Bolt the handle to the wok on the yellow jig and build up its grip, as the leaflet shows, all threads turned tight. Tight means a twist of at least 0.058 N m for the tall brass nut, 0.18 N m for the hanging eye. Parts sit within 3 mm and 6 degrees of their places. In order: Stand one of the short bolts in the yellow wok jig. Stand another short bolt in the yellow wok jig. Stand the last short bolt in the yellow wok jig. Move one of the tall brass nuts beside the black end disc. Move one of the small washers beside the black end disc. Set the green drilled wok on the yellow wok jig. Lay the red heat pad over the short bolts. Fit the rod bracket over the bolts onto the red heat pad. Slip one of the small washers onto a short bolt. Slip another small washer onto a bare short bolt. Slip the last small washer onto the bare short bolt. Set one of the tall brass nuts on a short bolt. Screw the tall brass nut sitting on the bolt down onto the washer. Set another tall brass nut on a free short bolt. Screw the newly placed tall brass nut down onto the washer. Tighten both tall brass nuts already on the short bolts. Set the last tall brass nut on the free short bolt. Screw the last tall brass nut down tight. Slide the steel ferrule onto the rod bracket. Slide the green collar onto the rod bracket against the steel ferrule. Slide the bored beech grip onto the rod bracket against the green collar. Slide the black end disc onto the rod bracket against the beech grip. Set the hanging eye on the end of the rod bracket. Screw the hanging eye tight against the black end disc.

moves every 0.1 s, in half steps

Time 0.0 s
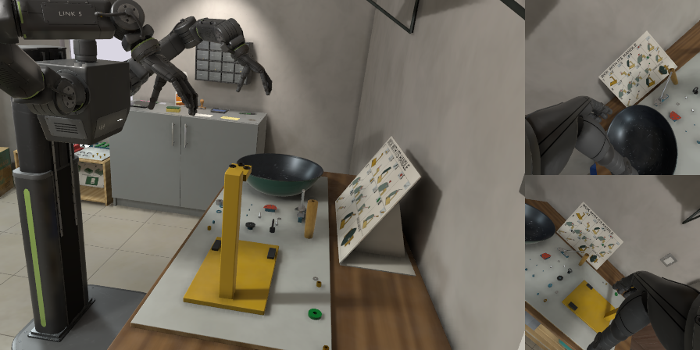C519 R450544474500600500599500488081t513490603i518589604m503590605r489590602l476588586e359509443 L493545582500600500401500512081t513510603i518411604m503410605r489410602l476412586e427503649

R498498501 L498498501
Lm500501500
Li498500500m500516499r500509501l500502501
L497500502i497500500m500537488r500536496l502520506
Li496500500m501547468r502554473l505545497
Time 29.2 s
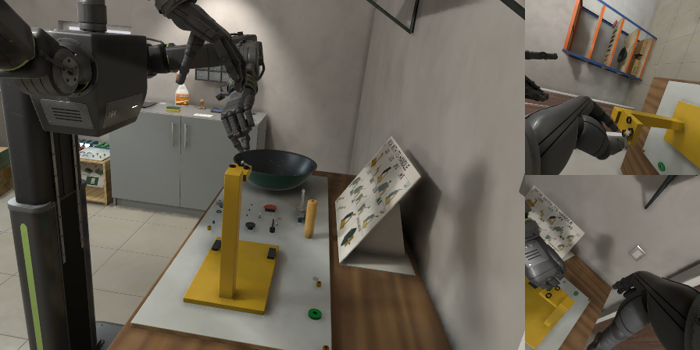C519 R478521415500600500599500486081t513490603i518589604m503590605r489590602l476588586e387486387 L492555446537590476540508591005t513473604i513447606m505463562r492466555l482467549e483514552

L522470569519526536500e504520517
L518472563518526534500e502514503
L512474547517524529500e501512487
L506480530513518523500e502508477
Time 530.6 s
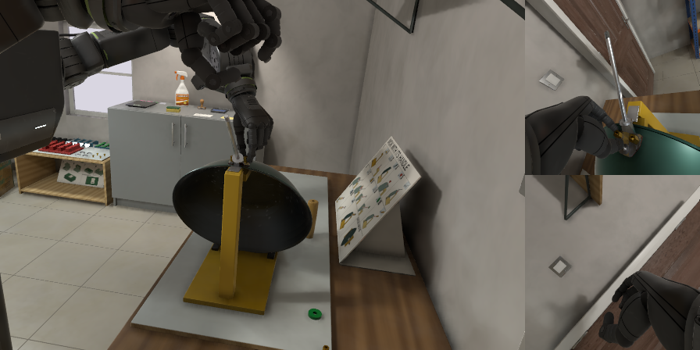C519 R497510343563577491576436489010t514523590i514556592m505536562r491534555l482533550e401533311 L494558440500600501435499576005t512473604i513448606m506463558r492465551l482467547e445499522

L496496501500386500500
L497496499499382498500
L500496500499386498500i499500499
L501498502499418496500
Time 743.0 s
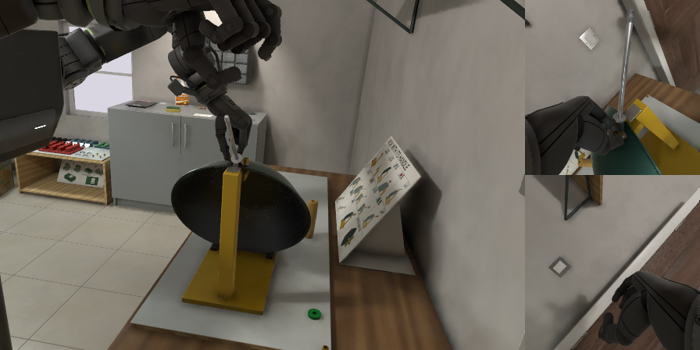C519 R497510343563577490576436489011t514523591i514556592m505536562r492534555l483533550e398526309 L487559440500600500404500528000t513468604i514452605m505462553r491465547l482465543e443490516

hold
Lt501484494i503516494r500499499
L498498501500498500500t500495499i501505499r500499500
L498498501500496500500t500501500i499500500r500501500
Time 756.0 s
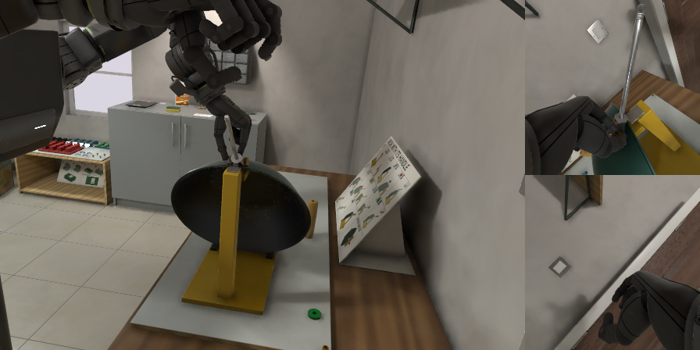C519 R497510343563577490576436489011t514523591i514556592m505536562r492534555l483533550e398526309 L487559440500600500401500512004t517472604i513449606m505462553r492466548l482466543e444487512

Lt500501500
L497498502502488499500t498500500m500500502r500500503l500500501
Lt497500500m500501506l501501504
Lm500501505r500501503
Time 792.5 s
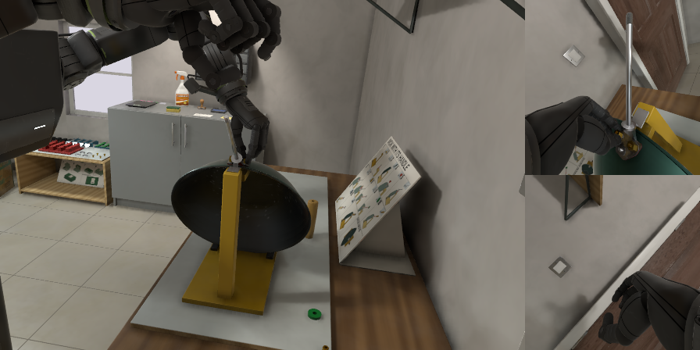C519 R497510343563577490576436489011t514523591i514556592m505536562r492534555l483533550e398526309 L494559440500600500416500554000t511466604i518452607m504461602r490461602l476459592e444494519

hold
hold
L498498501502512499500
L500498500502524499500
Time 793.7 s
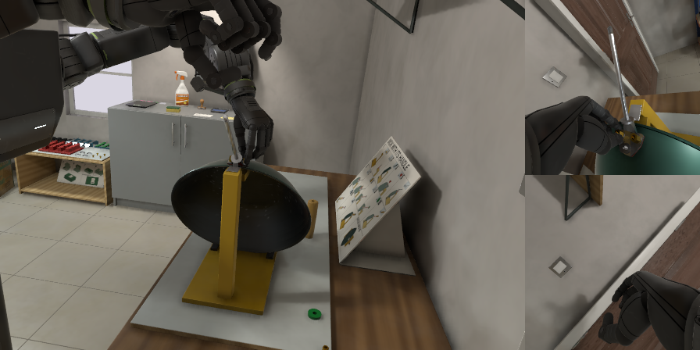C519 R497510344563577490576436489011t514523591i514556592m505536562r492534555l483533550e398526309 L495559440500600500438500578000t514467604i520452607m504461602r490461602l476459592e445499522

hold
L497500499
L497500499500506500500
L497500499500518500500
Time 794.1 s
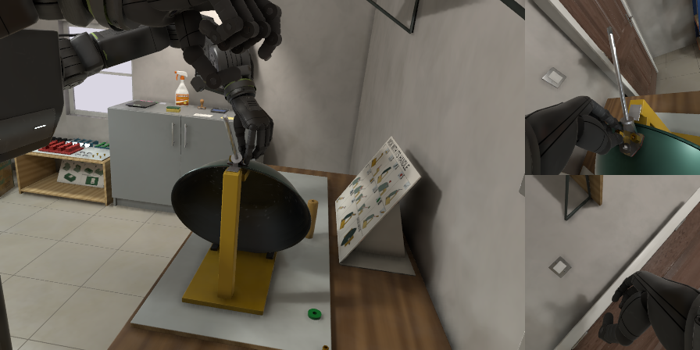C519 R497510343563577490576436489011t514523591i514556592m505536562r492534555l483533550e398526309 L495559440500600500439500579000t514467604i520451607m504461602r490461602l476459592e445499522

L497500499500522500500
Lt507474487i496523489
hold
hold
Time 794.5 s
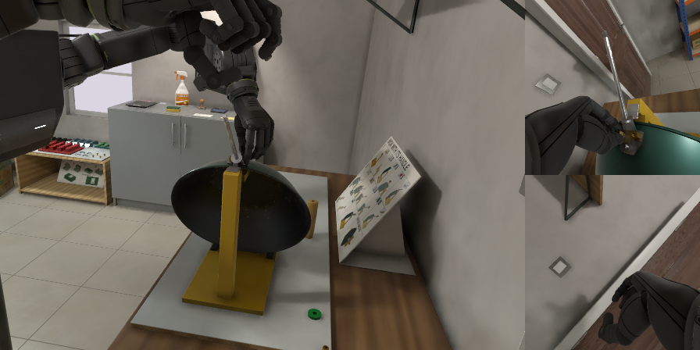C519 R497510343563577490576436489011t514523591i514556592m505536562r492534555l483533550e398526309 L495559440500600500446500584000t514467604i519451607m504461602r490461602l476459592e445501523

Lt506478489i497522490m500499501
Lt506481491i497520491
L497500499500504500500t506484493i498518492m500498501
L497500499500514500500t505489496i498515494m500497501
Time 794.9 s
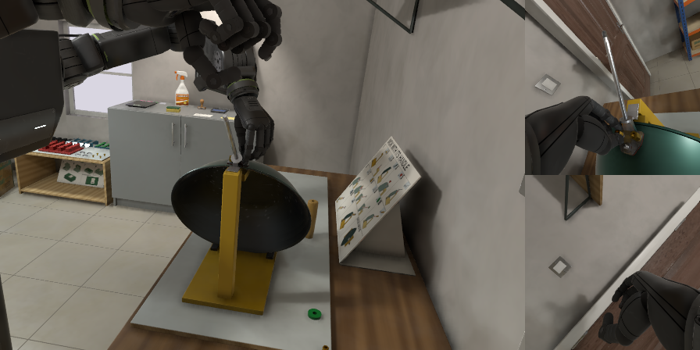C519 R497510343563577490576436489011t514523591i514556592m505536562r492534555l483533550e398526309 L495559440500600500446500584000t514468604i521452607m504460602r490461602l476459592e445502523

L497500499500524500500t505487495i496516493
L497498499500522500500t505484494i494517493m500499501
L498500501500514500500t501480491i497515494m500501500
Lt500478490i497516493
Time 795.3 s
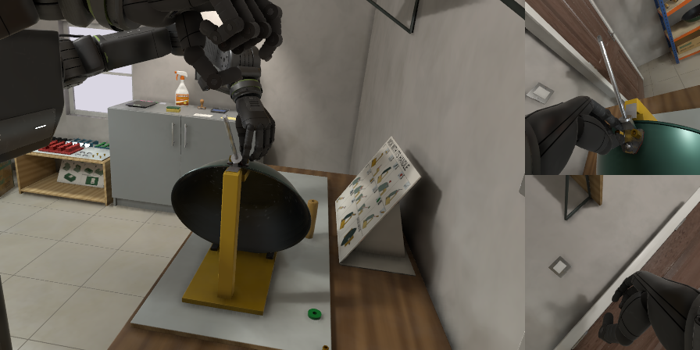C519 R497510343563577490576436489011t514523591i514556592m505536562r492534555l483533550e398526309 L495559439500600500456500590000t516468604i522453606m504459603r490461602l476459592e446504523

L496500501t500475488i495516493m500502499
Lt503474487i497519492m500503499
Li495520491m500503498
L497498499500508500500t503477488r500501500l501501500
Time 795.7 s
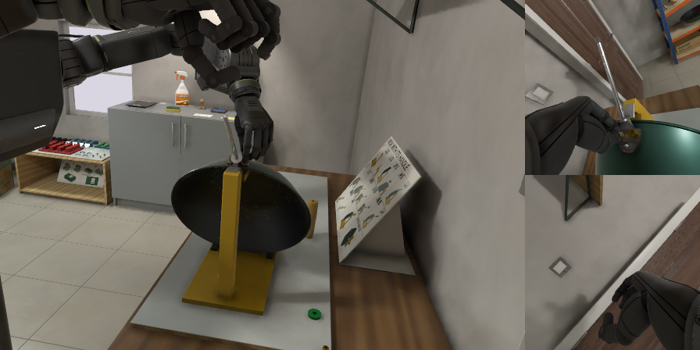C519 R497510344563577490576436489011t514523591i514556592m505536562r492534555l483533550e398526309 L494559440500600500457500590000t512462602i518455606m504462602r490461602l476459592e446504524

L502500499500520500500t504477488i498519491e507508493
L502504499500524500500
L503510498500518500500
hold
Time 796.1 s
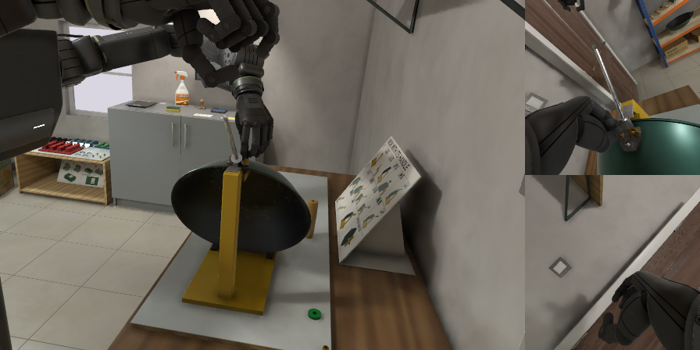C519 R497510344563577490576436489011t514523591i514556592m505536562r492534555l483533550e398526309 L494558440500600499467501594000t512460602i520456606m504461602r490462602l477460592e446506523

hold
hold
hold
L503506498t503483490i497514493m500500501r500499500l499499500
L503500498t502494497i497506497m500495502r499494500l498494501
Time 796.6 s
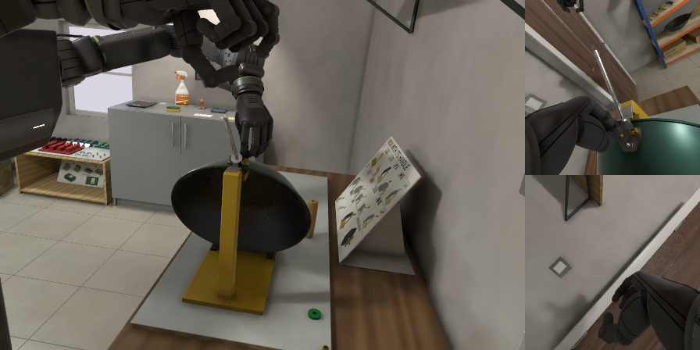C519 R497510344563577490576436489011t514523591i514556592m505536562r492534555l483533550e398526309 L493557440500600499468501595000t512460602i518456606m504462602r490461602l477459592e447506523

L505496497502494499500t501508502i499495500m500489503r499485502l499489500
L509492499502488499500t501513503i500490501m500486504r500490500l500486501
L506490501500476500500t500513503i500491500m500488503r501493499l501491499
L498488504500468500500t500509502r501497499
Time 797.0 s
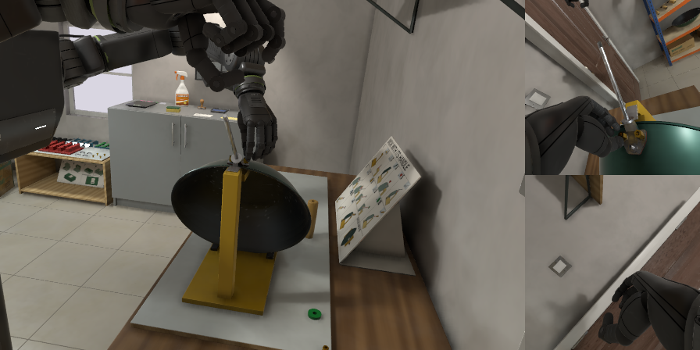C519 R498510343563577490576436489011t514523591i514556592m505536562r492534555l483533550e398526309 L495557439500600500460500592011t513472605i518448606m504448605r489450602l476446592e446504523

L492488503499460498500
L492492503499458498500t500501500r500498500
L496496501500468500500i500501500
Li500501500
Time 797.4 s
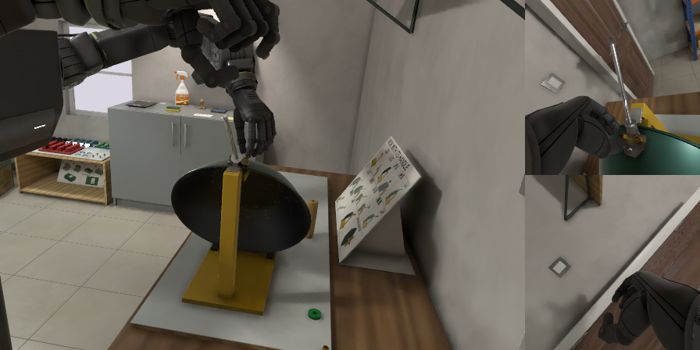C519 R497510343563577490576436489011t514523591i514556592m505536562r492534555l483533550e398526309 L494556439500600500441500581014t513474605i518447605m504447605r490447602l477446591e444499523

L500500500500494500500
hold
hold
hold
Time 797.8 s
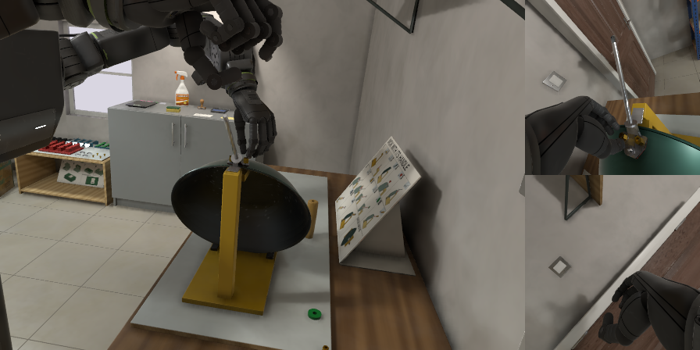C519 R497510343563577490576436489011t514523591i514556592m505536562r492534555l483533550e398526309 L495556439500600500440500580013t513474605i518448605m504447605r490447602l477446591e444499523

hold
hold
L497502502501460502500e495466482
L497504502501422502500
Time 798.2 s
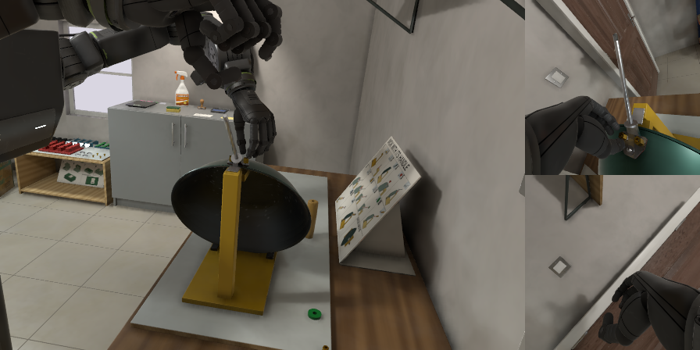C519 R497510343563577490576436489011t514523591i514556592m505536562r492534555l483533550e398526309 L495556440499600500432499573013t513474605i518448605m504447605r490447602l477446591e444497522

L495502503500392500500e502452453
L496498501499382498500
L496496501501378497500
L498498501501384497500
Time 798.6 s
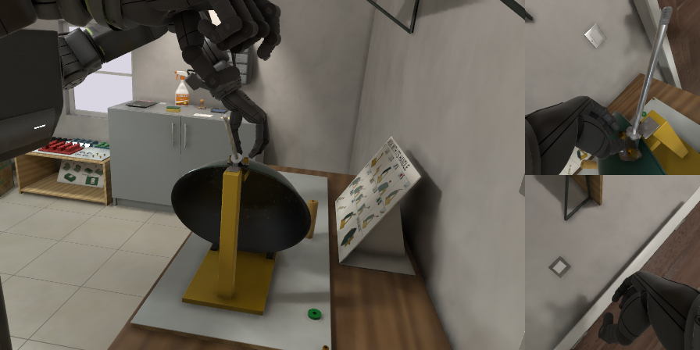C519 R497510343563577490576436489011t514523591i514556592m505536562r492534555l483533550e398526309 L494556440499600500401499515013t513474605i518448605m504447605r490447602l477446591e445490513

L498504501501418497500
L496510501501456497500
L497514502
L496514505e504500488
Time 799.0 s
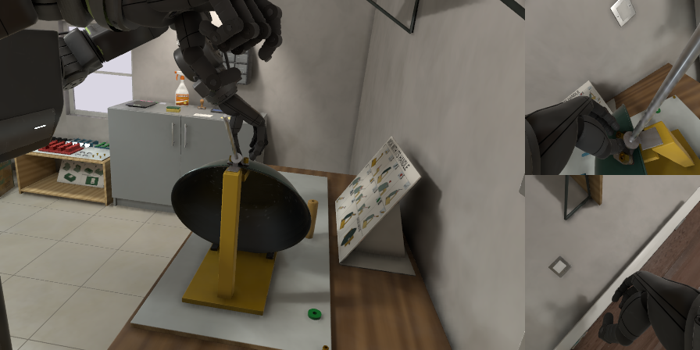C519 R497510343563577490576436489011t514523591i514556592m505536562r492534555l483533550e398526309 L494558439500600500401500487013t513474605i518448605m504447605r490447602l477446591e447488505

L498510504
L497506502
hold
hold
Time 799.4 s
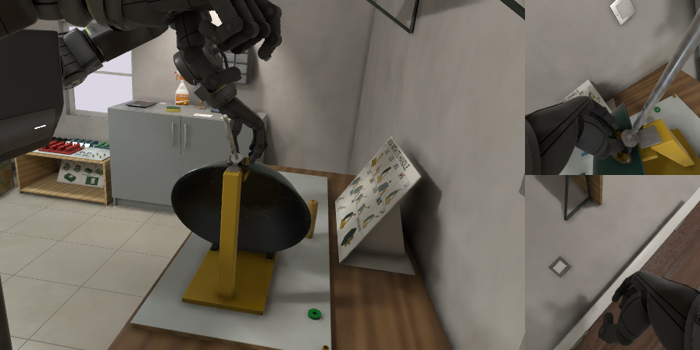C519 R497510343563577490576436489011t514523591i514556592m505536562r492534555l483533550e398526309 L494559440500600500401500487013t513474605i518448605m504447605r490447602l477446591e447488504

hold
hold
hold
hold
Lt500494500i500505500m500505500r500505500l500505500
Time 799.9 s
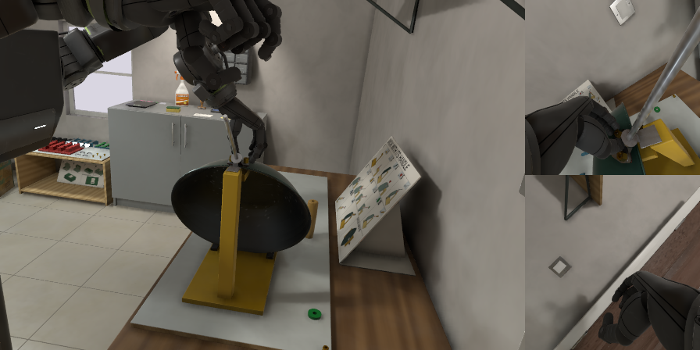C519 R497510343563577490576436489011t514523591i514556592m505536562r492534555l483533550e398526309 L494559440500600500401500487013t513474605i518448605m504447605r490447602l477446591e447488504

L499498503
Lt500494500i500505500m500505500r500505500
Lt500494500i500500499m500505500r500505500l500505500
Lt500499499m500505500r500505500l500505500
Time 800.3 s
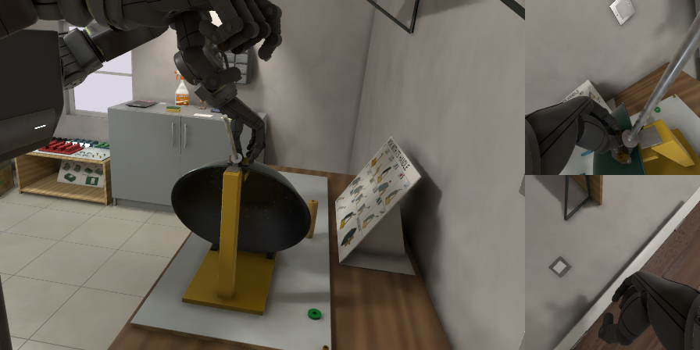C519 R497510343563577490576436489011t514523591i514556592m505536562r492534555l483533550e398526309 L494559440500600500401500487005t513469606i518450606m504454606r490454602l476452592e447488505

Lm500505500r500505500
Lt501485495i499510498m500502499r500504500l501504500
Lt503473489i499516495m500504497
Lt505466481i499520491m500505495
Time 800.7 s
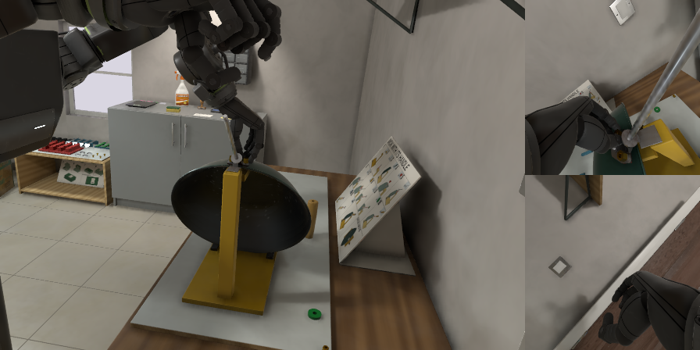C519 R497510343563577490576436489011t514523591i514556592m505536562r492534555l483533550e398526309 L494559440500600500401500487000t512467605i518451606m504459604r490458602l477457592e447488504

Li499520491
Lt506468482i499522490m500504498r500501500
hold
hold
Lt506469483
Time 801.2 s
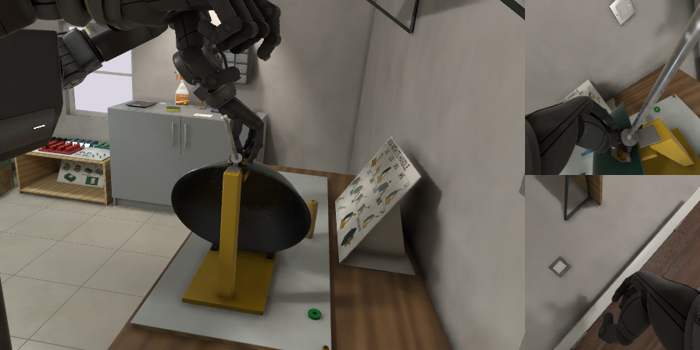C519 R497510343563577490576436489011t514523591i514556592m505536562r492534555l483533550e398526309 L494559439500600500401500487000t512466604i517450606m503461602r490459602l477457592e447488504

hold
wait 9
L502498503500514500500
L502498503500524500500
L502498503500524500500
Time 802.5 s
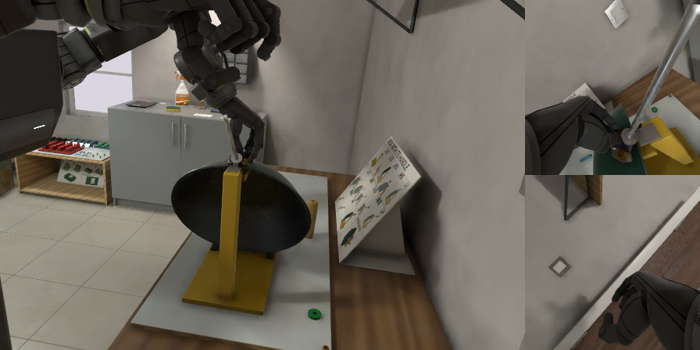C519 R497510343563577490576436489011t514523591i514556592m505536562r492534555l483533550e398526309 L494559440500600500400500495000t512466604i517450606m503461602r490459602l477457592e447488506

hold
hold
hold
hold
hold
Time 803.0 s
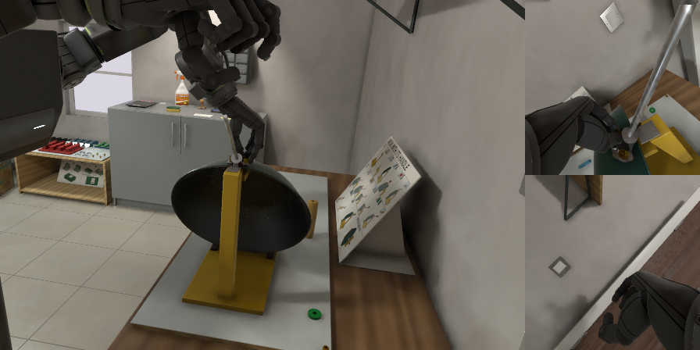C519 R497510343563577490576436489011t514523591i514556592m505536562r492534555l483533550e398526309 L494559440500600500400500499000t512466604i517450606m503461602r490459602l477457592e447489507

L501498502500510500500
L501498502500518500500
L502498503500518500500
hold
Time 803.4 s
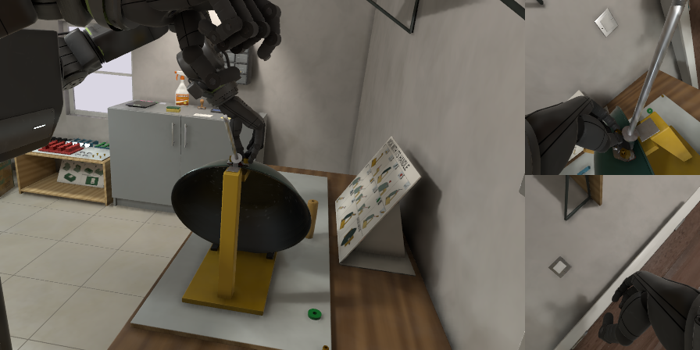C519 R497510343563577490576436489011t514523591i514556592m505536562r492534555l483533550e398526309 L494559440500600500400500507000t513466604i516450606m503461602r490459602l477457592e446489509

hold
L501500502t503469483i500523489
hold
hold
L501498502500510500500
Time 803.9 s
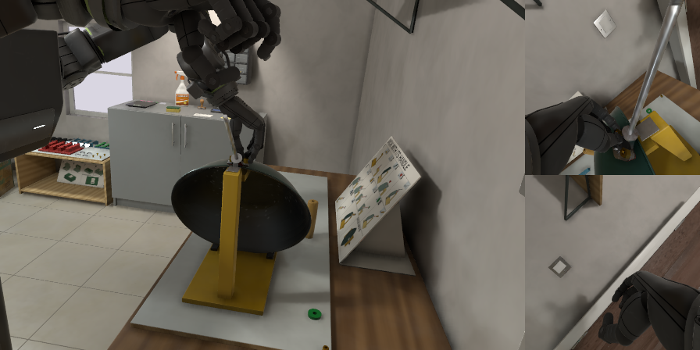C519 R497510343563577490576436489011t514523591i514556592m505536562r492534555l483533550e398526309 L494559440500600501400500508000t513466604i517450606m503462602r490459602l477457592e446490510

L501498502500518500500
hold
L501498502499510498500
hold
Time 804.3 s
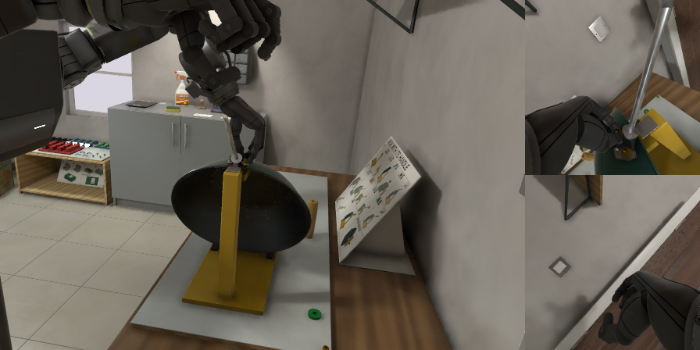C519 R497510343563577490576436489011t514523591i514556592m505536562r492534555l483533550e398526309 L494559440500600501401500515000t513466604i517450606m503462602r490459602l477457592e446490511

hold
hold
L501498502500508500500
L501498502500514500500
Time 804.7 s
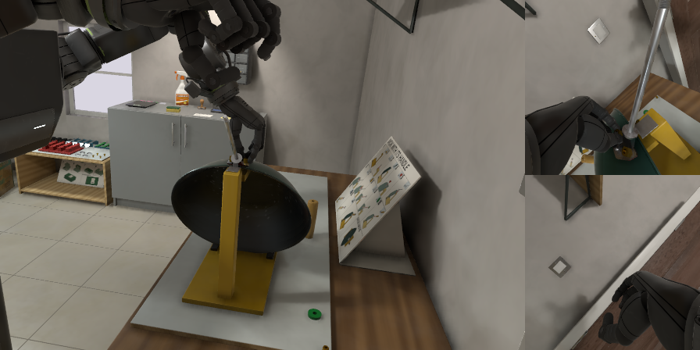C519 R497510343563577490576436489011t514523591i514556592m505536562r492534555l483533550e398526309 L494559440500600501402500518000t513466604i517450606m503462602r490459602l477457592e446490512

L501498502498514501500
hold
Lt502469484
hold
hold
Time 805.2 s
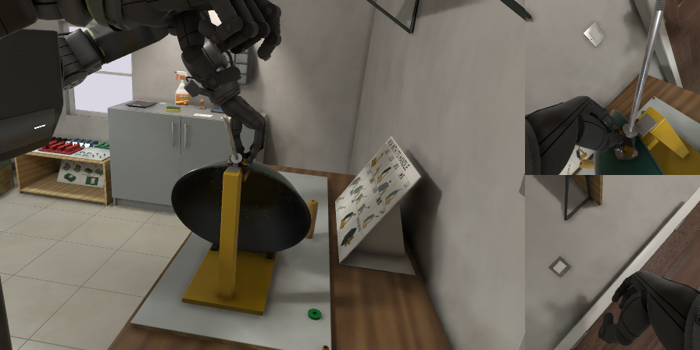C519 R497510343563577490576436489011t514523591i514556592m505536562r492534555l483533550e398526309 L494559440500600500403500523000t514466605i517450606m503462602r490459602l477457592e446491513

L498500501500500500500
hold
Lt501469483i499524489
hold
Lt500481491i500515494m500500499
Lt501497499i498503499m500501500
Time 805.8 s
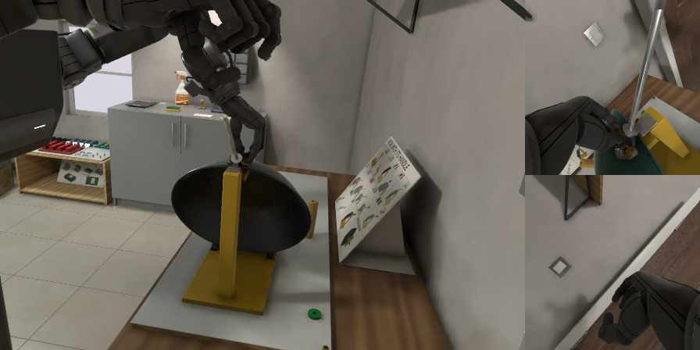C519 R497510343563577490576436489011t514523591i514556592m505536562r492534555l483533550e398526309 L494559440500600500403500523000t512466605i519450606m503462602r490459602l477457592e446491513

Lt501501500i498499500m500499500r500499500l500499500
Lt501502500i498498500m500498500r500498500l500498500
Lt501502500i499498500m500497500r500497500l500497500
Lt501502500i499497500m500497501r500496500l500497500
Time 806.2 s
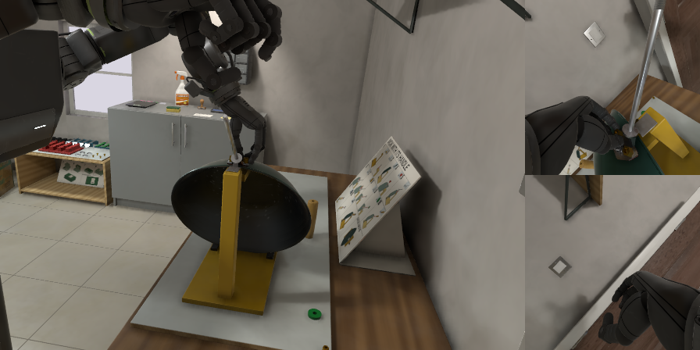C519 R497510343563577490576436489011t514523591i514556592m505536562r492534555l483533550e398526309 L494559440500600500403500523003t513469605i517447606m503460602r490457602l477455592e446491513

Lt500506500i500495500m499491502r500490500l500491500
Li501498499m500490502r500490500
Lt499503499i501502499m500491502r500493500
Ll500497500
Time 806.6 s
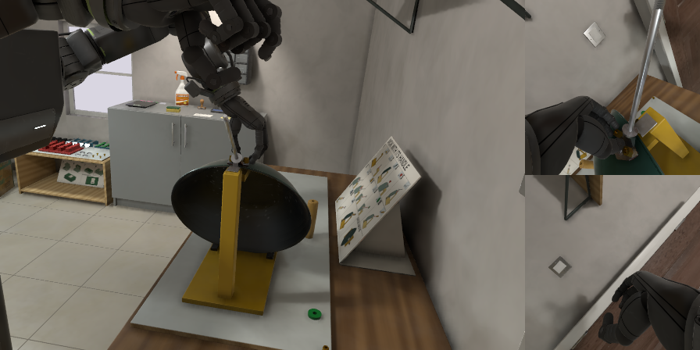C519 R497510343563577490576436489011t514523591i514556592m505536562r492534555l483533550e398526309 L494559440500600500403500523014t513474605i517446606m503450604r490448602l477447592e446491513

hold
Lm500499501
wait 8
L501498502500494500500t500497501i500505500m500505500r500505500l500504500
L503498501500488500500l500505500
L503498501500488500500t500496500i500506500m500505500r500505500
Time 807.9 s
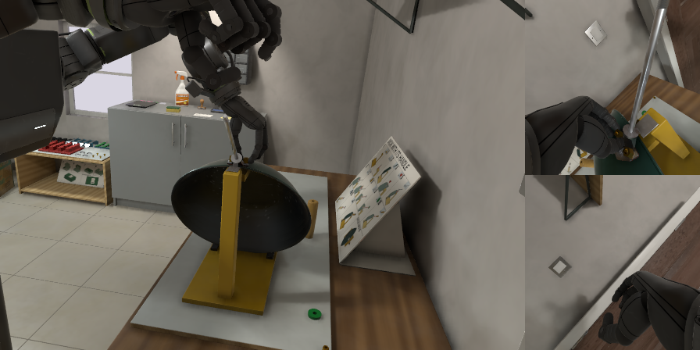C519 R497510343563577490576436489011t514523591i514556592m505536562r492534555l483533550e398526309 L494559440500600500402500520009t512472605i517450606m503451605r489451602l477449592e446491513

Lt500494500i500501500m500505500r500505500l500505500
Lt500499500m500505500r500505500l500505500
L497498502t501492497i500505498m500501499r500506500l500506500
Lt503478490i499513495m501503497
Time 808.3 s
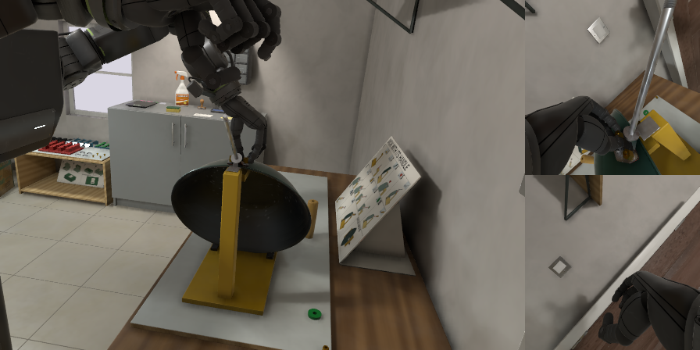C519 R497510343563577490576436489011t514523591i514556592m505536562r492534555l483533550e398526309 L494559440500600500401500517005t512471605i517451606m503456605r489456602l477454592e446491512

Lt505467482i499520491m501506495
Lt505466480i499522490m501507496
Li499522489
Lt506468481i499524488l500501500
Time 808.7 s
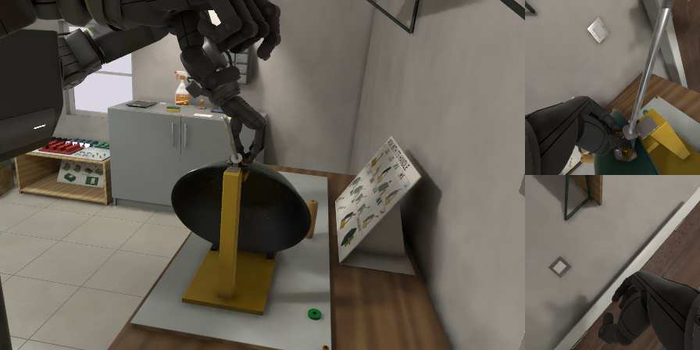C519 R497510343563577490576436489011t514523591i514556592m505536562r492534555l483533550e398526309 L494559440500600500401500517000t512467603i517451606m504461601r489459602l477457592e446491512

Lt506469482
hold
hold
L501498502499510498500
L501498502499518498500
